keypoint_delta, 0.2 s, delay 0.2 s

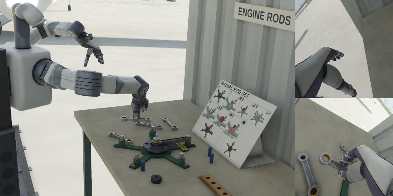R -31 696 1763, 0 100 1, 5 -1 100, 11, tips 15 33 124, 24 59 126, 6 59 125, -10 43 56, -22 42 51. L -282 528 2154, 0 100 0, -70 0 -71, 96, tips 15 12 123, 21 -106 124, 4 -106 125, -13 -107 122, -28 -104 102. Base. Camera 796, 1 32 95, 100 -3 0

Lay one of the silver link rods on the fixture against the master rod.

R499493394496501509501501487t501517494i498491497m499491496r500500500l501499501 L500499500500501500500501500 B500500500
